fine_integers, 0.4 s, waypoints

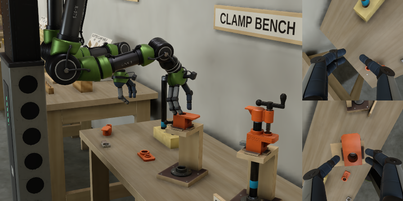R 407 -244 273, 11 -22 -97, -87 -50 1, 61, tips 0 -40 145, 12 38 147, -12 38 147. L 413 312 177, 41 12 -91, -73 -55 -40, 32, tips 0 25 145, 12 -24 146, -12 -24 146. Base. Camera -356 -1674 736, 39 88 -26, 91 -41 0
40729,-24361,27315,25862,-14947,3145,6102,0,-3994,14484,1151,3812,14666,-1152,3823,14656,41316,31249,17744,-24931,12882,-4510,3240,0,2511,14527,1152,-2438,14628,-1151,-2439,14628,0,0,0

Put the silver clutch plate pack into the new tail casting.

40739,-24313,27936,25857,-14946,3119,6142,0,-3971,14585,1151,3873,14668,-1151,3884,14658,41326,31294,17978,-24925,12880,-4511,3250,0,2539,14533,1151,-2414,14601,-1152,-2414,14601,-15,-10,-7
